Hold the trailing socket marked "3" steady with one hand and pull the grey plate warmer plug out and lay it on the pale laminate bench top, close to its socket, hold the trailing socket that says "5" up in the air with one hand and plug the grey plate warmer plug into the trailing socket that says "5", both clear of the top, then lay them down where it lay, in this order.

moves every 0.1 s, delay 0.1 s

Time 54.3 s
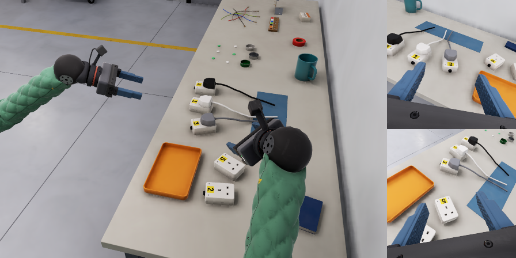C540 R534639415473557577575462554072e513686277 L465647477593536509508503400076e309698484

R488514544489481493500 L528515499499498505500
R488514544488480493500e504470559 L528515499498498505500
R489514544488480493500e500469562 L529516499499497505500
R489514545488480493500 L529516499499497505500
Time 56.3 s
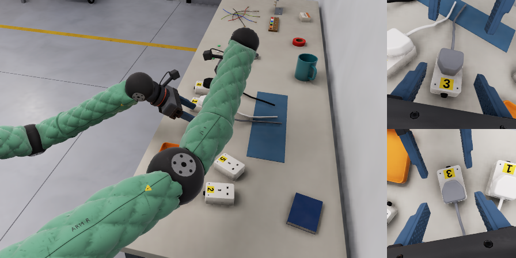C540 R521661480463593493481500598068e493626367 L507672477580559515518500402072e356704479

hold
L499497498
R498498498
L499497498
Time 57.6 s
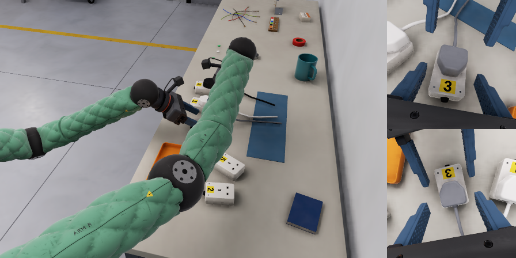C540 R520670480463593492480500598068e493631366 L511679478579559516520500402072e357707476

R493517497 L513512502
R493511497 L510507501
R494508497 L508505500
R496505497 L505502499
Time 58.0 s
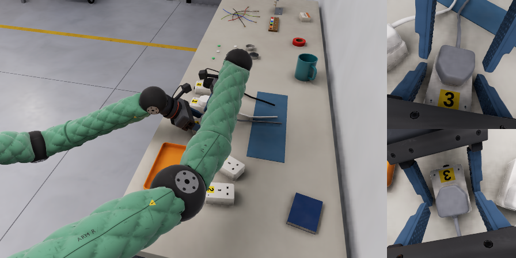C540 R517678479463592492480501598068e494636364 L517686480579559517520500402072e360709474

R498502498 L503500499
R498500498
hold
hold
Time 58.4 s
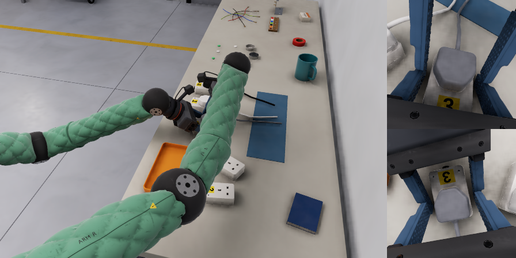C540 R516681479463592492480500598068e494638363 L518687480579559517520500402072e362709474

R499497498501500500460 L500498499500500500460
R499498498501500500460 L500499499500500500460
R499498498500500500460 L499498499500500500460
R499498498500500500460 L499499499500500500490
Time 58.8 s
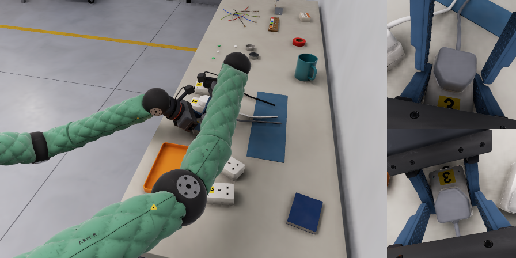C540 R516681479463592493480500598062e495638363 L519687480579559517520500402055e362709474

R499498498500500500490 L499499499500500500490
R499498498500500500490 L500499499500500500490
R499498498500500500490
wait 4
R499496498 L499500499
R499493498 L499502499
R499490497 L500504499
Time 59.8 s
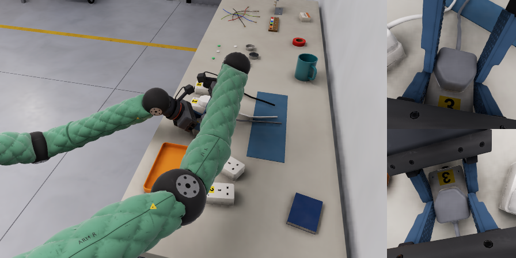C540 R516681479463592492480500598049e494638363 L518687480579559516520500402054e362709474

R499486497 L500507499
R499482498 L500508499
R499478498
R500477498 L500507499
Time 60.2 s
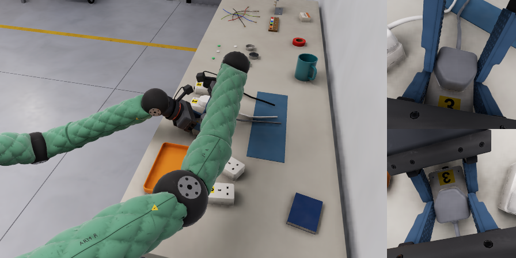C540 R516680479463593493480500598049e495638363 L518687480580557517520500402054e361709474

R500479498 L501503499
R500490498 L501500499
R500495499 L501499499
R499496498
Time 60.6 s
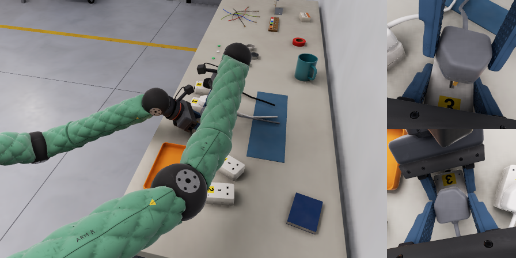C540 R516673479463592492480500598049e495634364 L518687480579559517520500402054e361709474

hold
hold
R499498498
hold
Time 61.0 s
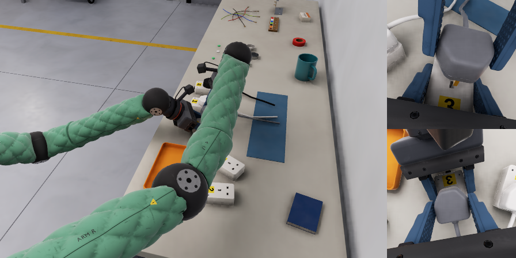C540 R516672479463592492480500598049e495634363 L518687480579559517520500402054e362709474

R502498499
R505498499 L499499499500500500518
R509497499
R514497499
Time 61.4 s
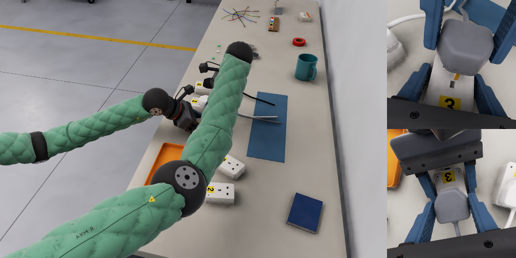C540 R518672480462592492480500598049e494633364 L518687480579559517520500402072e361709474

R517498496 L500497498
R520499490500502499500
R521500483501504499500 L497496498
R521503476501505499500 L494493497
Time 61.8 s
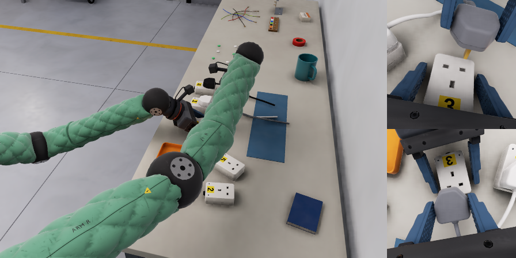C540 R526672478463593493482500598049e492629367 L518687480579559516520500402072e362709474

R517508474501505500500 L488487496
R512511478501505500500 L483482495
R506515486 L480478496
R503516492500502500500 L480476495
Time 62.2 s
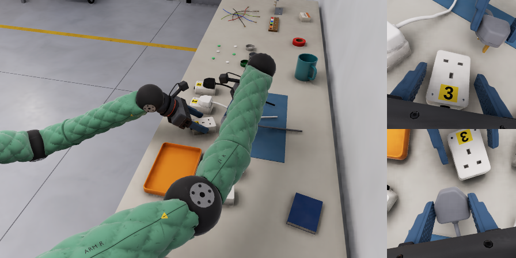C540 R534676469463593497489499599049e502634356 L513682478579559517520500402072e359708475

R500514496 L484480496
R500511497 L490485497
R499506498 L495491497
R499502498
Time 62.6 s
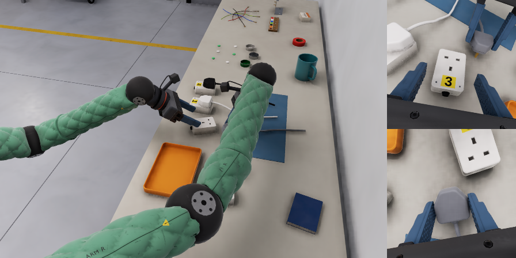C540 R534682468463593497490499599049e503638354 L507675477579559516520500402072e355706478

L500498499
hold
R499499498
hold
L500498498
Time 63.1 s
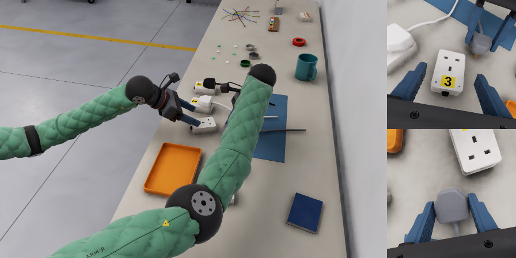C540 R534683468463593497490499599049e502639354 L507674477579559517520500402072e356705478

L502496494500503500500
R499499498500500500519 L505493489500506501500
L509490480501511502500
L513487472501516502500
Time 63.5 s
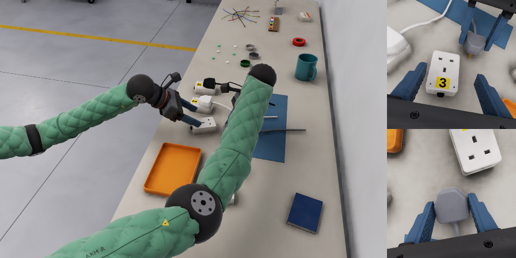C540 R534683468463593497490499599051e502639354 L508673475579560512514500401072e357704479

L517485464501521502500
L519486459501524503500
R499495498 L520490457501526503500e533489497
R501491498501500500500 L519495457500526503500
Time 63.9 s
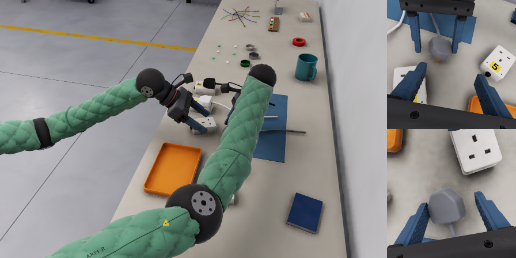C540 R534683468463593497490500599068e502639354 L516668460577563488483502401072e366699481

R503485498502500501500 L519502457500525504500
R505480496505500502500 L518505458501525503500
R506475493510499505500 L515508463501522503500
R506471491514498507500e506505489 L512508469500519503500
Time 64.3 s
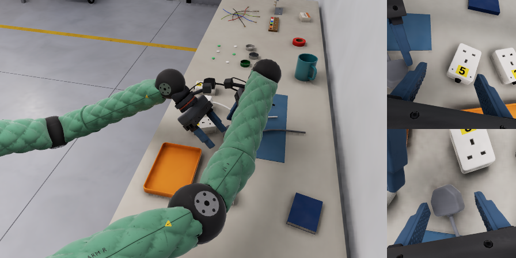C540 R536677468461592501489494599068e504637352 L524670442565566462448501414072e379695479

R505471490517498508500 L509506476500514502500
R503475490518499508500 L505504485500508501500
R501481491514499507500 L502501493500504500500
R500488494509499505500
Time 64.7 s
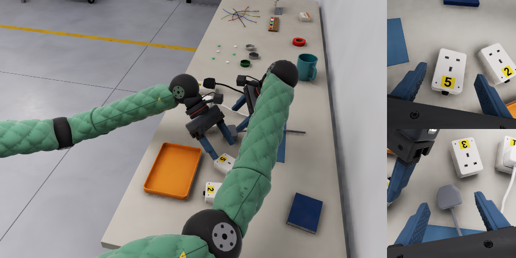C540 R539666464451584521489470595068e510642341 L528673434555568452434500425072e387693476

L499498500
R499497498
hold
L500499498
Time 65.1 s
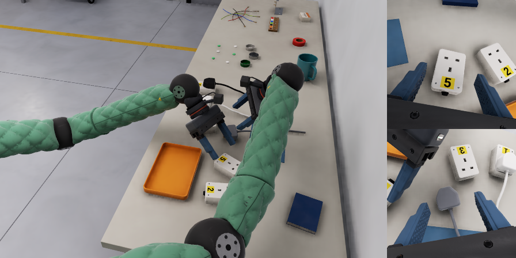C540 R539664463448582525489464593068e512644337 L528673434555568451434500425072e387693476

R500499498
hold
R499501498 L501499499
R499504499501499501500 L502502497
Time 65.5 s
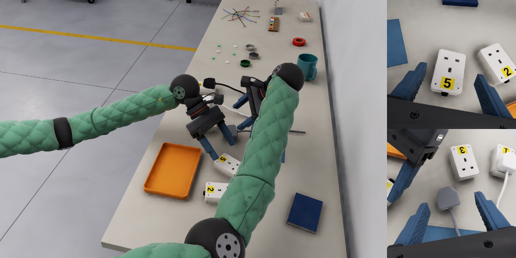C540 R539664463448582525489464593068e512644337 L528673434555568451434500425072e387693476

R498511499501497501496 L504507495
R497519499501496502500 L506513493e507508490
R495523500500496502494 L508517491e508510488
R493523501500496501500 L509519490501500500500e508509488
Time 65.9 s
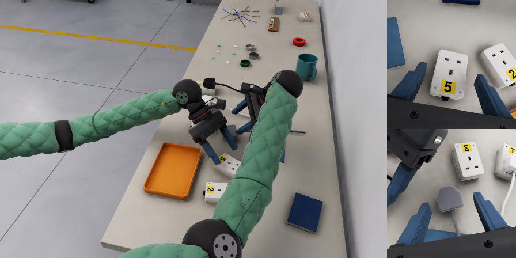C540 R538671464445580524486463592062e511646338 L530678432555568451434500425072e388695474

R491519501 L510517489
R492514500 L509513489
R494507500501500500500 L507509491
R496503500 L505506493
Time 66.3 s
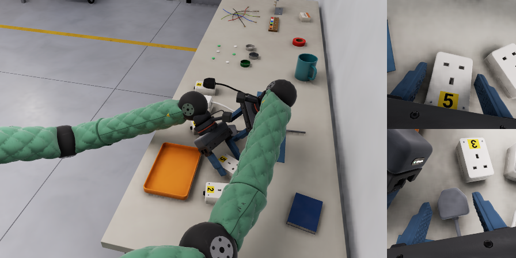C540 R535679465444580522484463592062e509651339 L534685428555568452434500425072e390698470

R498501499 L504504495
L503502497
R499499499 L501500498
hold
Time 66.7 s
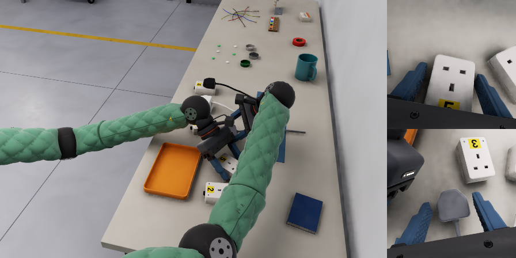C540 R535680465444580523484463591062e509652339 L536687427555568452434500425072e391699469

hold
R499498498500500500460 L500498499500500500460
R499498498500500500460 L500499499500500500460
R499498498500500500460 L500499498500500500460
R499498498500500500460 L499498498500500500460
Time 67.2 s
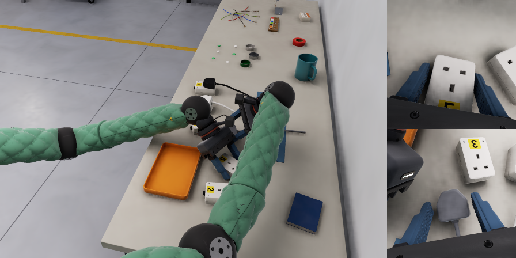C540 R534680465444580522484463591048e509652339 L536687427555568452434500425055e391699469

R499498498500500500490 L499498499500500500490
R499498498500500500490 L500498499500500500490
R499498499500500500490 L500498499500500500490
hold
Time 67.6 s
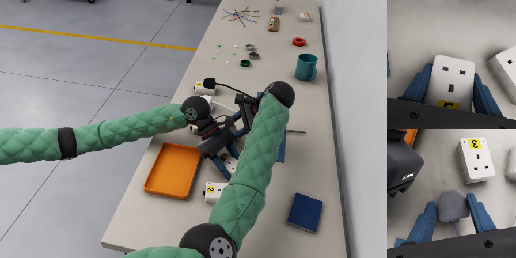C540 R534680465444580522484463592046e509652339 L536687427555568452434500425054e391699469

hold
hold
R500498498
hold
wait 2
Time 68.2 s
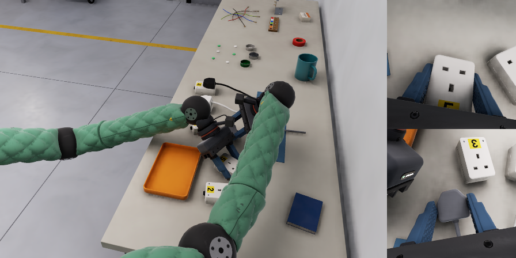C540 R535680465444580522484463592046e509651340 L536687427555568452434500425054e391699469

hold
R499498498
R498497497
R498496497
L500497498
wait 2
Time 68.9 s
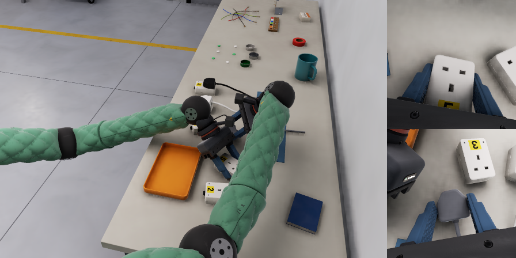C540 R534679465444580522484463592046e509652339 L536687427555568452434500425054e391699469

R500493498 L499494499
R500487498 L499489499
R499478498 L498480501
R499470497499501500500 L495473503500499500500
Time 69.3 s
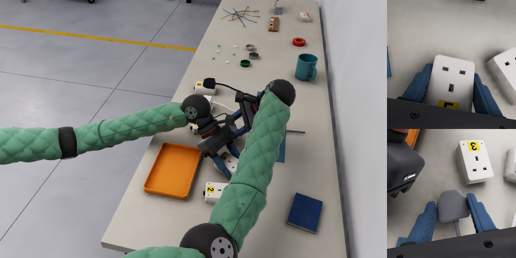C540 R534677465444580522484463592046e509650339 L536685427555568452434500425054e392698469

R499464492497505500500 L488469510500497500500
R498461486495510501500 L482466517500495500500e494492510
R496463478492516501500 L476467524500493500500e487493513
R496464471489520501500 L472470527501491501500e481493516
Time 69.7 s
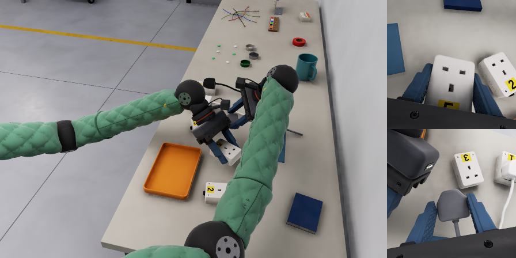C540 R534664462445581523491467594046e512646336 L532673432557568454437500422054e390694474

R496465467487523502500 L471473528501491500500
R495466466487524502500 L474476524500492500500
R494469468487524502500e510494479 L482483517500494500500
R492471471488522502500e507496484 L489489511
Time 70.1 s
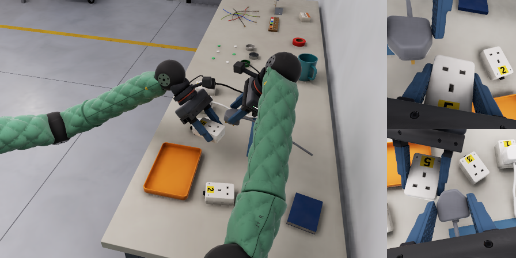C540 R532650449452584525523484596046e519643322 L520662443562568462448500415054e380690481

R488479480490517502500e504495491 L495494504500499500500
R485486490493512501500e504488495 L498497501
R481494500496506500500e502487500
R481498505e500491505
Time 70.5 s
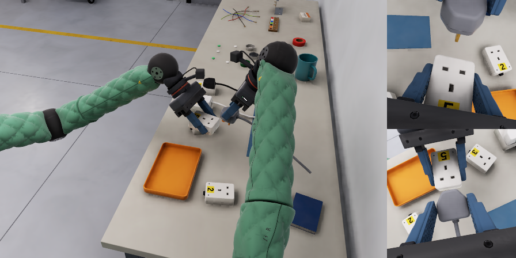C540 R528641441457587524547499588046e523640314 L517659446563568464450500413054e378689483

R485501506
R491500504
R495499501 L500498499
hold
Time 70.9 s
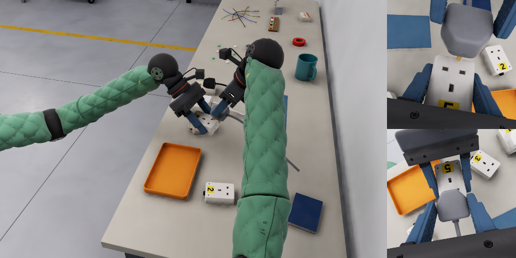C540 R522641444458587524549500587046e523638314 L517660446563568464450500413054e378689483

hold
hold
R497499500
R495500502501501500500
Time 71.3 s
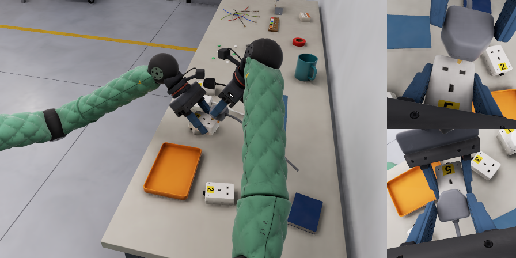C540 R521641444458587524549500587046e523638314 L517660446563568464450500413054e378689483

R492501503
R491501503502501501500
R489500504
R490501505502500500500
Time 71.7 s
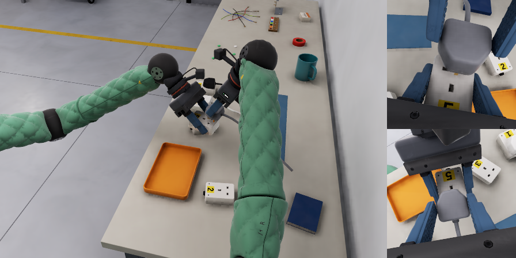C540 R518642446457587526550498587046e523639314 L517660446563568464450500413054e378689483

R491501504502500500500
R494503502
R497504500
R498505499
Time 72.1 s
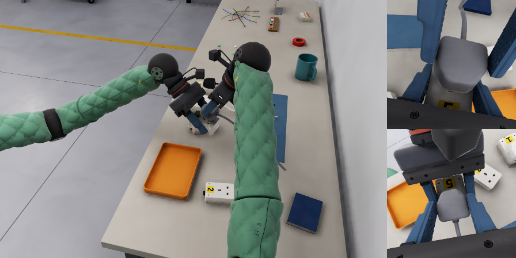C540 R515644448457586528550497586046e522641315 L517660446563568464450500413054e378689483

R499505499
R499505499
R498506499
R498507499
